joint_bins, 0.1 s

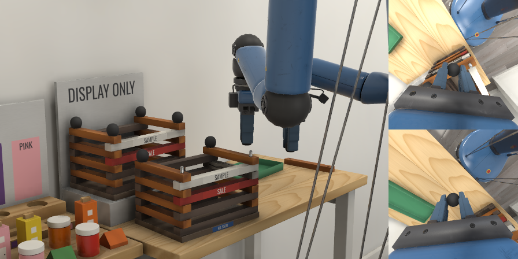R joints -7 -14 117 0 -103 -45, 341 -183 945, 0 0 -100, -79 61 1, 29. L joints -37 -1 115 0 -114 81, 345 14 998, 0 1 -100, -69 72 1, 28. Torso joints 830. Base. Camera -595 1233 1323, 66 -72 -19, -74 -68 -1

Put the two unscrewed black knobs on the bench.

137 129 113 128 142 162 0 122 130 113 127 142 97 0 128 128 128 128
